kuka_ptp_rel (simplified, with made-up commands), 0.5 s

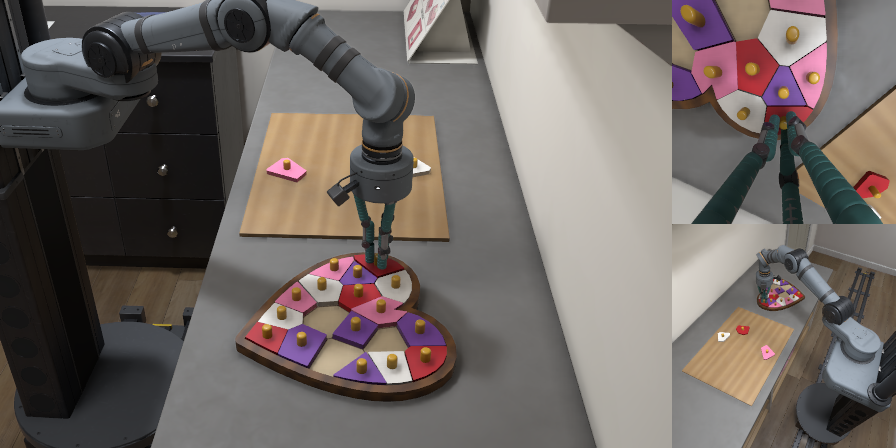R joints 24 -3 63 58 -19 68 -124, 661 -240 840, 0 0 -100, -100 10 0, 14. Torso joints 754. Base. Camera 671 -1296 1622, -7 83 -56, 100 8 0

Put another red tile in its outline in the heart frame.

PTP_REL {A1 0.09, A2 -0.07, A3 0.23, A4 0.26, A5 0.19, A6 -0.53, A7 -0.35}
GRIP(7.9)
